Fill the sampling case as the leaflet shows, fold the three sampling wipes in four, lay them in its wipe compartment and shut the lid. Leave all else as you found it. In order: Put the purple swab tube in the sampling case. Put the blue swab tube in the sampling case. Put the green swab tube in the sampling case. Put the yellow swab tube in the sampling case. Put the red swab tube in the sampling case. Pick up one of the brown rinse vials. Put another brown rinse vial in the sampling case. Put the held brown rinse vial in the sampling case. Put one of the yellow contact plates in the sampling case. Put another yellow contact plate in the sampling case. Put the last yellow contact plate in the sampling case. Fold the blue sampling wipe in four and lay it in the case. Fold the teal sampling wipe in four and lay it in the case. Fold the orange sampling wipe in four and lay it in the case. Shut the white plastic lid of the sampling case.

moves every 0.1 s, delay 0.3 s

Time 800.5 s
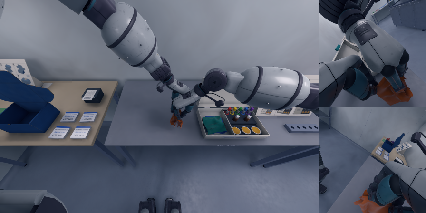C550 R528621334501600500400501500000t521549653i531563655m506562654e652556285 L528622355500600500400500500000t521452653i530435656m506444651e436482326 E500550

R516508501 L516509501
R519510501 L519510502
R520511501 L520510502
R519510501 L519510502
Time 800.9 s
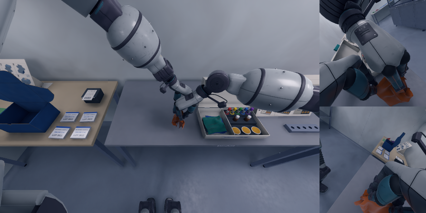C550 R532624335501600500400501500000t521549653i531563655m506562654e654556281 L533624356500600500400500500000t521452653i530435656m506444651e441485327 E500550

R519510501e508497487 L519510501
R519510501 L519510501
R520509501 L520509502
R520508501 L520509501
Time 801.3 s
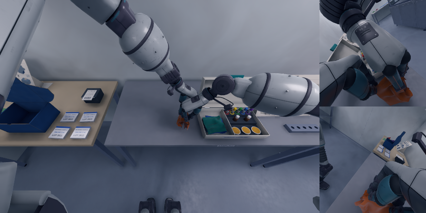C550 R541628335500600500400500500000t521549653i531563655m506562654e657556275 L542629356500600500400500500000t521452653i530435656m506444651e448489330 E500550

R521508500 L520508501e514511504
R521507500 L520506501500499500500e513512504
R521506501 L521505501e513511503
R521504501 L521504501e514510502
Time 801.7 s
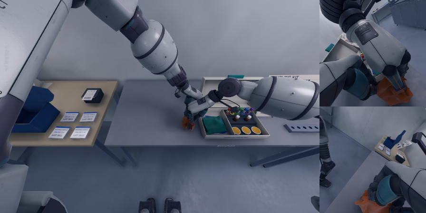C550 R550632335500600500400500500000t521549653i531563655m506562654e660556269 L550632357500600500400500500000t521452653i530435656m506444651e456493331 E500550

R521504500500500501500 L521505501e514512503
R522504500 L522504501e514510502
R522504500 L522504501e514510502
R522504500 L522503501e514509501
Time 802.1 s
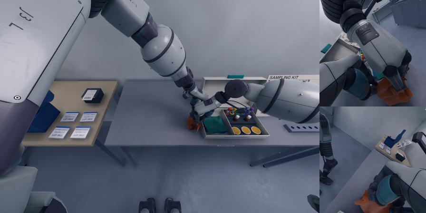C550 R559634336500600500400500500000t521549653i531563655m506562654e663555263 L560635357500600500400500500000t521452653i530435656m506444651e462498332 E500550

R521505500 L521504501e514510501
R521504501 L521504501e513511501
R521506501 L520506500e513513501
R521507500 L521507500e514513501
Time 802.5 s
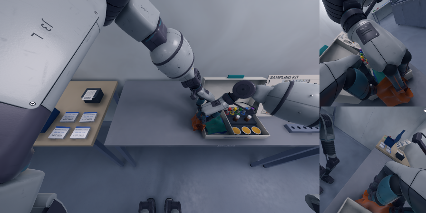C550 R569636335499600500400499500000t521549653i531563655m506562654e665554257 L569636357500600500400500500000t521452653i530435656m506444651e469502332 E500550

R521507500 L521507501e514513501
R521509499 L520510500e514515501
R520508501 L520507501e513514500
R520508500 L520508500e512515500
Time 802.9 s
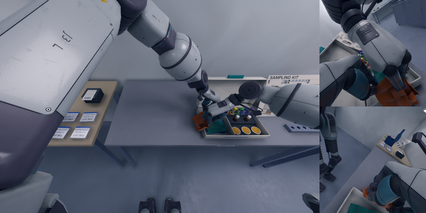C550 R578639336499600500400499500000t521549653i531563655m506562654e666553253 L579639357500600499400500500000t521452653i530435656m506444651e475508333 E500550

R520510499 L520510499e513517501
R520509500 L520509501e512516500
R520508501 L520508501e512516499
R521508501 L520508501e512516499
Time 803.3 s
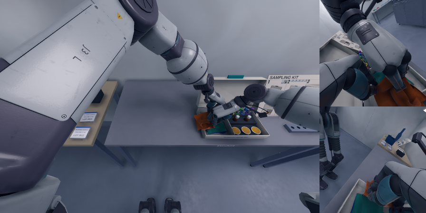C550 R587643336500600500400500500000t521549653i531563655m506562654e667552250 L588643357500600499400500500000t521452653i530435656m506444651e481514333 E500550

R520509499 L520509500e512518499
R519508500 L520508500e512518499
R518505501 L517505501e509515499
R515506499 L513506499e506515500
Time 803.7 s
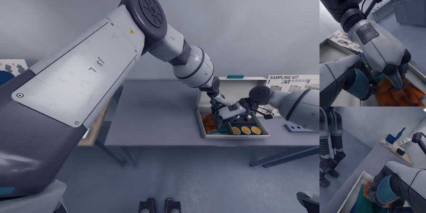C550 R596646335499600500400499500000t521549653i531563655m506562654e668552247 L596647357500600499400500500000t521452653i530435656m506444651e487522332 E500550

R509504499 L510504500e504511500
R505502500 L506501501e502506500
R503501500 L502502500
hold
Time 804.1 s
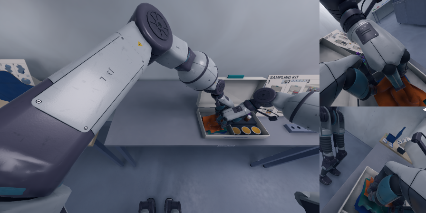C550 R602649336499600500400499500000t521549653i531563655m506562654e668552245 L603649357500600500400500500000t521452653i530435656m506444651e490528332 E500550

R500500500
hold
hold
hold
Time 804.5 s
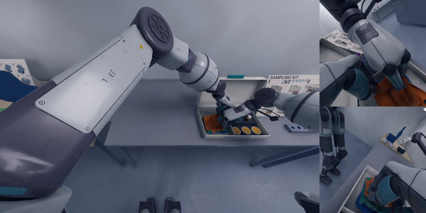C550 R603649336500600500400500500000t521549653i531563655m506562654e668552245 L603649357500600500400500500000t521452653i530435656m506444651e490529332 E500550

R502501500t504530487i497480491 L502501500t504470488
R503502500t503521491i498488494m500498497 L503502500t503479492i499515494m500497501
R502502500t501503497i498506500m500508500 L502502500t502497497i500497499m500490501
R501501500t501490500i498509499m500515501 Lt501509500i500493498m499483503
Rt501487501i499515500m500515502 Lt501512500i499488498m500486502
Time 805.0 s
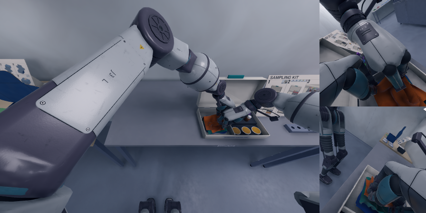C550 R603649336500600500400500500000t521549653i531563655m506563653e668552245 L604650357500600500400500500000t521452653i530435656m506444651e491529332 E500550

Rt501486501i500514499m500511501 L500500500t500514502i499486499m500486503
Rt500494500i500508500m500503500 Lt500506500i500492500m500492501
Rt500499500i500501500 Lt500501500i500498501
hold
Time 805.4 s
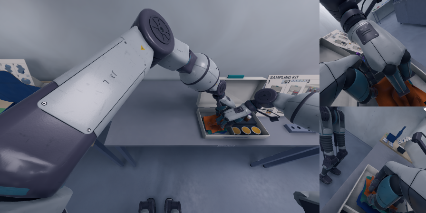C550 R604650336500600500400500500019t521538653i530577655m506578655e668552245 L604650357500600500400500500016t522462653i530424654m506427654e491529332 E500550

hold
hold
hold
hold
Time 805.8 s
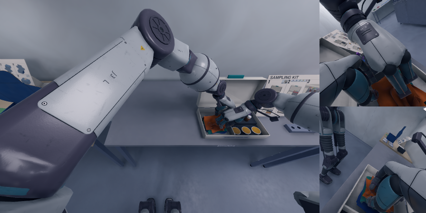C550 R604650336500600500400500500021t522537653i530578654m506578654e668552245 L604650357500600500400500500021t522463653i530421655m506422654e491529332 E500550

hold
R500499500
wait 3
R500498500 L499497500e495502502
R500496500 L499494500e493501503
R499491500 L499489500e493497502
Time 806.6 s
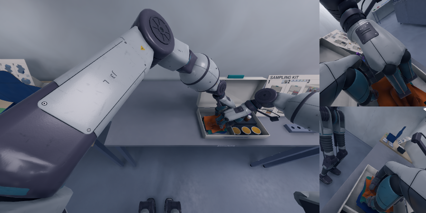C550 R604649336500600500400500500021t522537653i530578654m506578654e668552245 L604650357500600500400500500021t522463653i530421655m506422654e491529332 E500550

R499487500 L499485499e492494503
R501481500 L496479500e488490503
R504480498 L492479498e484489504
R507478498 L487478499500501500500e480487505
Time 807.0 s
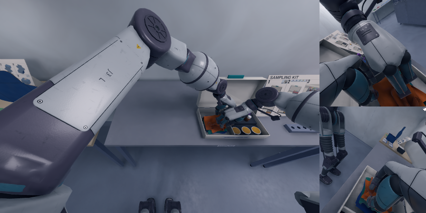C550 R603646336500600500400500500021t522537653i530578654m506578654e668551244 L604645357500600500400500500021t522463653i530421655m506422654e488528333 E500550

R510481496 L482484497e476489506
R513482497 L479485498e474491507
R514482497 L480484499e473492506
R512487496 L482488498e476497505
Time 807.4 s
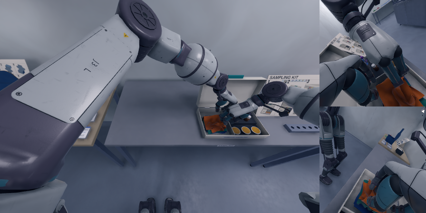C550 R606637335500600500400500500021t521537653i530578654m506578654e669548240 L598637356500600500400500501021t522463653i530421655m506422654e479523335 E500550

R511490497 L485490498e479499504
R508492499 L490493499e484501503
R504496499 L494497500e490504503
L498499500e495503502
